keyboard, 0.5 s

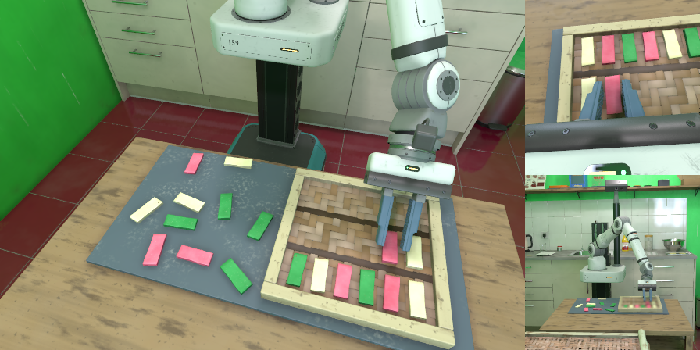R 185 418 255, -19 71 -68, -96 0 27, 24. Camera 1242, -2 73 68, 100 2 0

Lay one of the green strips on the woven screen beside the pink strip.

> a56 r23 s9 q13 z10
